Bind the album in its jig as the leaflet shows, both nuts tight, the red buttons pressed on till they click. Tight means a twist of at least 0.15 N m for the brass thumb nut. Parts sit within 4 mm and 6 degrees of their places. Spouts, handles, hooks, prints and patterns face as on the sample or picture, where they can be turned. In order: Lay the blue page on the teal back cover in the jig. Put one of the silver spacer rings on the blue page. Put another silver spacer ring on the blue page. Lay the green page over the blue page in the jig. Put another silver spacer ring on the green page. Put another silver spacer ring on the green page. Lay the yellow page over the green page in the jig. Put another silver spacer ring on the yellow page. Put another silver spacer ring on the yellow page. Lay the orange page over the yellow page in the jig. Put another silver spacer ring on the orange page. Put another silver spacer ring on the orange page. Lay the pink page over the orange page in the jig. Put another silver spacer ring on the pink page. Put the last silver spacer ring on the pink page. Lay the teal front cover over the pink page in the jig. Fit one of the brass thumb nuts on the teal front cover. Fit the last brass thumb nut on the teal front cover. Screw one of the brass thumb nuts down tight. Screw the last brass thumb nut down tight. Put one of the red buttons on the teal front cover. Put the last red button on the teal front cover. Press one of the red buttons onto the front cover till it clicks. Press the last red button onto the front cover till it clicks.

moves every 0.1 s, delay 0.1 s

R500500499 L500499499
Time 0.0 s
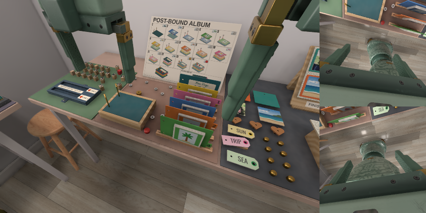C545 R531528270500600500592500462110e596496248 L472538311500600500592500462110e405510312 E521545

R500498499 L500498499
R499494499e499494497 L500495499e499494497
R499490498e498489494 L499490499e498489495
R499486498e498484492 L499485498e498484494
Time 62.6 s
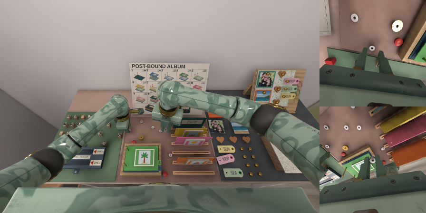C554 R504637314496599487596500471014e574584296 L458666334500600500499500400028e416605275 E500554

R454506469500508501500
R454506470500509501500
R455506470500509500500
R456506470500508501500
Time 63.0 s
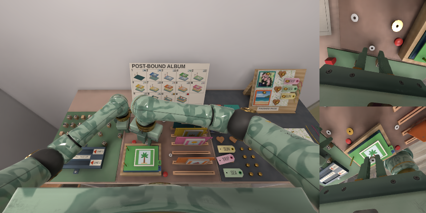C554 R484640302495599487591500459014e558588295 L458666334500600500499500400028e416605275 E500554

R459506472501507501500
R469504479500505501500
R480502486500504500500
R490501493e491504494
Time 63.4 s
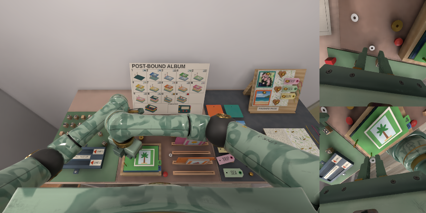C554 R465643290493599488586500449014e540590291 L458666334500600500499500400028e416605275 E500554

hold
hold
hold
R499502498
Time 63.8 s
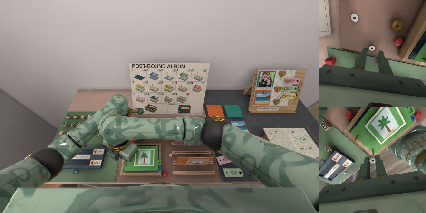C554 R464643289493599488586500448014e539591290 L458666334500600500499500400028e416605275 E500554

R498505495
R496508493
R495509492
R497508494
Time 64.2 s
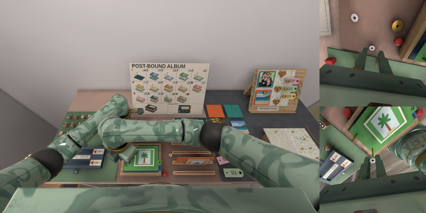C554 R463645287493599488586499448014e538592289 L458666334500600500499500400028e416605275 E500554

R499505497
R500504499
R500504500
R500504500
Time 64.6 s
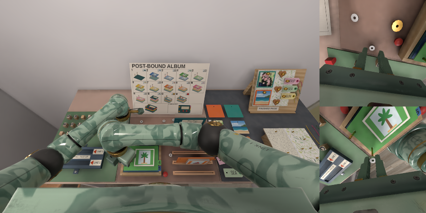C554 R462648286493599488586500448014e538593287 L458666334500600500499500400028e416605275 E500554

R500503500
R500502499
hold
hold
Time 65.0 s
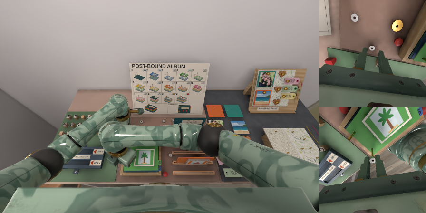C554 R462650286493599488586500448014e537593287 L458666334500600500499500400028e416605275 E500554

hold
R500519500
R500536500
R500531500
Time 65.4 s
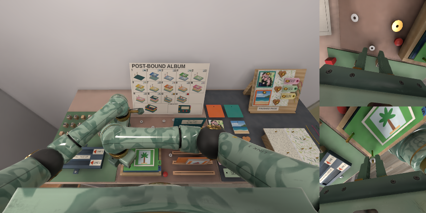C554 R462658286494599488586499448014e536596284 L458666334500600500499500400028e416605275 E500554

R501517500500500500510
R501508499
hold
hold
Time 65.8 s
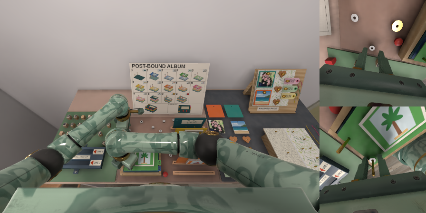C554 R462663286494599488586499448024e536597282 L458666334500600500499500400028e416605275 E500554

hold
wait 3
R500492500 L500504500
R500482500 L500510500
R500469500500499502500 L500515500
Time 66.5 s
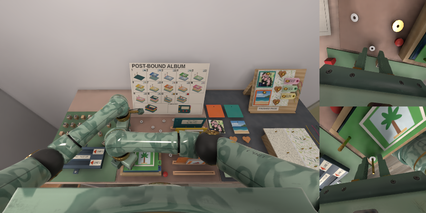C554 R462660286494599488586499448024e536597283 L458668334500600500499500400028e416605275 E500554

R501460501500497503500 L500517501
R503460503499494506500 L500513501
R505465506497490510500 L500506500500500500472
R509473512496488512500 L500502499
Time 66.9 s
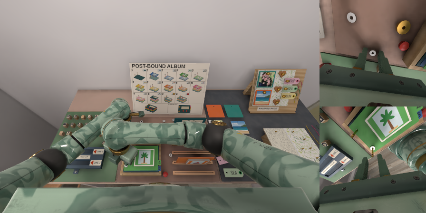C554 R462644287487598487589506454024e541593288 L458674334500600500499500400028e418605275 E500554

R514480518496487513500
R518486524497487513500 L500500500
R521490527497487513500
R522493529497487513500 L500498500
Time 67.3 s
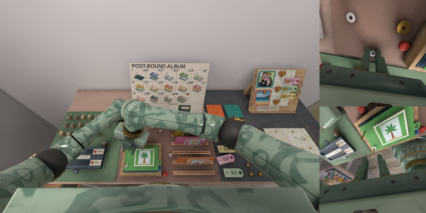C554 R469636295472593478593522471024e553593291 L458674334500600500499500400014e418605275 E500554

R523493529497487513500 L500495499
R524493529496487513500 L501484496
R523493529496487514500 L502472490
R523493528497487513500e511498499 L503464482
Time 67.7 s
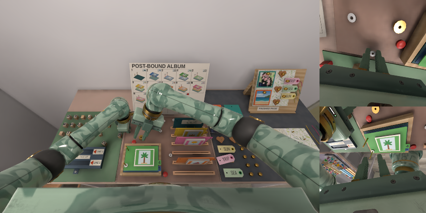C554 R480633308459585467591540488024e565592291 L458669333500600501499501400014e417605274 E500554

R524493527498487513500 L505461474
R524494524500488512500 L507462466
R525495521502488511500 L507464461
R526498517505489510500 L507468459
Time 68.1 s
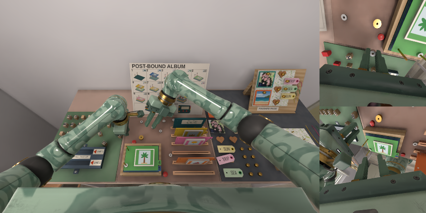C554 R490630319450575457582557504024e569591292 L460653321500600501499501400014e410605269 E500554

R527501512508490510500 L507474462e489498492
R528503507511491509500 L506484469e493500493
R529504503513492508500 L505493477
R530505501515492508500 L503498486
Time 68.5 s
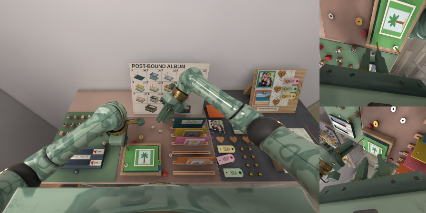C554 R502631324446574459572566524024e576591290 L462644306500600501499501400014e405605265 E500554

R529506500515492508500 L501500493
R529506500515493507500
R529506500515493507500e521510476
R529506499515493508500
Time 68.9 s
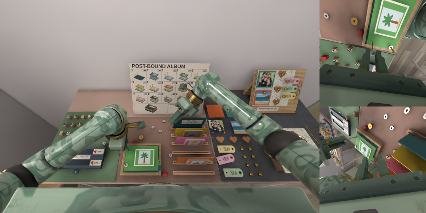C554 R517634324441576472559564550024e589596278 L463644303500600500499500400014e404605264 E500554

R528506499515492508500
R528505500515492508500
R529505500515493508500
R529505499516493508500
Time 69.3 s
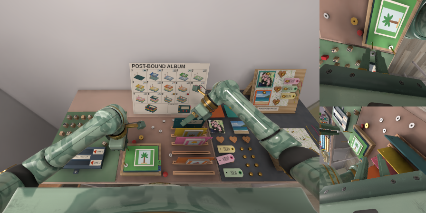C554 R528636323436574481546557567024e595599270 L463644303500600500499500400014e404605264 E500554

R529505499516493507500
R528504500515492507500e509505478
R528504500515492508500
R528505499515493508500
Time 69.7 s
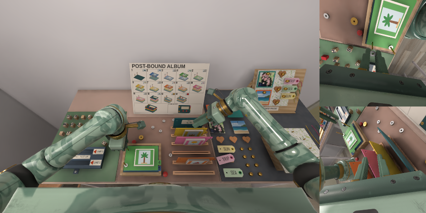C554 R541638323429570491532543584024e601600260 L463643303500600500499500400014e404605264 E500554

R529505499515493508500
R529505499515492508500
R528504499516492508500
R526505499516493508500
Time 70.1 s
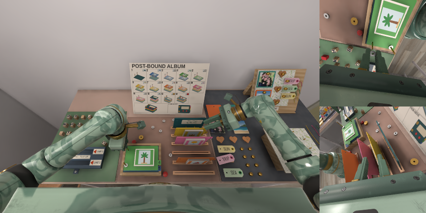C554 R555640322421561499516523596024e604601251 L463643303500600500499500400014e404605264 E500554

R524507499515493507500
R520510499514493507500
R515513499513493507500
R508511499510495505500
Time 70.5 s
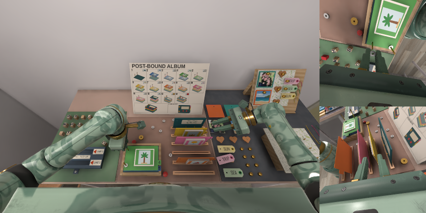C554 R563643322415553503506504600024e603602249 L463643303500600500499500400014e404605264 E500554

R503507500507497502500
R500504499503499501500
hold
hold
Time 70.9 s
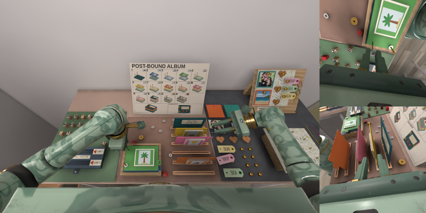C554 R565646322413550504502496600024e601604249 L463643303500600500499500400014e404605264 E500554

hold
R496502500 L499503499
R491505500 L499507499
R482509501 L499510500
R475513501e481510501 L499511501
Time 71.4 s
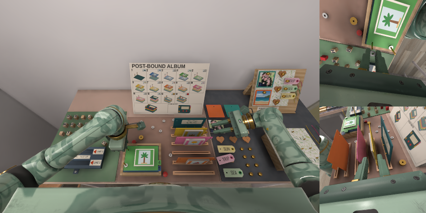C554 R563647322413550504502496600024e600604250 L463645303500600500499500400014e404605263 E500554

R472515500 L499510500
R473515500 L499508500
R482511500 L500504500
R491505500
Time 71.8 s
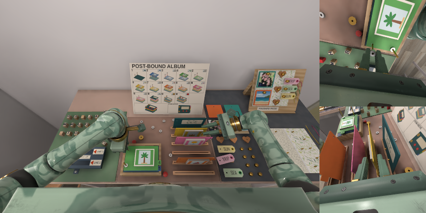C554 R552654322413550504502496600024e592609250 L462650304500600500499500400014e405606261 E500554

L500500499
L500500499
hold
R500500500500500500475
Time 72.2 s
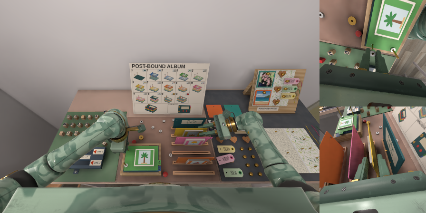C554 R549655323413550504502496600024e590609250 L462650303500600500499500400014e405607261 E500554

hold
hold
hold
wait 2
R500496500 L500519500
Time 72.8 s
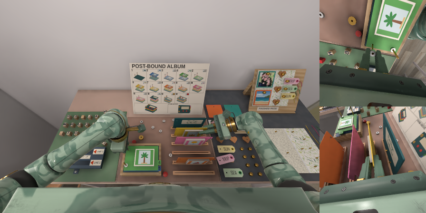C554 R549655323413550504502496600009e590609251 L462650303500600500499500400014e405607261 E500554

R500490500 L500536500
R503479500 L500531499
R506468500 L500518499501500500511
R511458499
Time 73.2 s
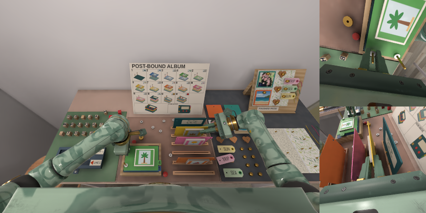C554 R550651323414550504502497600009e593608249 L462660303500600500499500400014e406608257 E500554

R515452499 L500502500
R519454500
R522460500e522484501
R518473500
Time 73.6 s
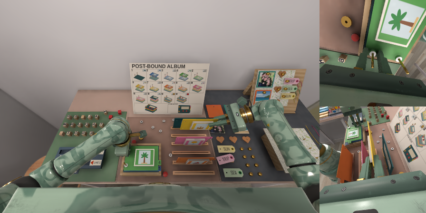C554 R556632322414550504503496600009e603602247 L462663304500600500499500400025e407609257 E500554

R512486500
R506494500
hold
hold
